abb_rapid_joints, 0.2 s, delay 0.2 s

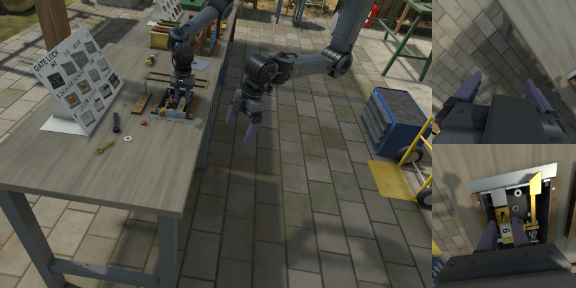R joints 17 15 -30 69 -61 -65 -146, 431 -157 49, 1 1 -100, 77 -64 0, 33. L joints -5 0 1 106 2 -92 -3, 441 253 179, 18 0 -98, 0 -100 0, 94. Torso joints 700. Base. Camera 970 837 761, -46 -61 -64, -84 54 10
T_ROB_R: MoveAbsJ [17.5,14.9,-29.8,69.3,-60.7,-65.1,-145.8], vmax, fine, tool0;
T_ROB_R: g_MoveTo 32.7;
T_ROB_L: MoveAbsJ [-4.5,-0.4,1.0,106.2,1.5,-91.6,-2.6], vmax, fine, tool0;
T_ROB_L: g_MoveTo 94.0;
Set_torso [700.0];
Set_base [0.0,0.0,0.0];

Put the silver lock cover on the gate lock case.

T_ROB_R: MoveAbsJ [6.8,15.9,-14.2,81.9,-72.9,-71.8,-130.4], vmax, fine, tool0;
T_ROB_R: g_MoveTo 54.7;
T_ROB_L: MoveAbsJ [-4.5,-0.4,1.0,106.1,1.6,-91.5,-2.6], vmax, fine, tool0;
Set_base [0.1,0.2,0.0];
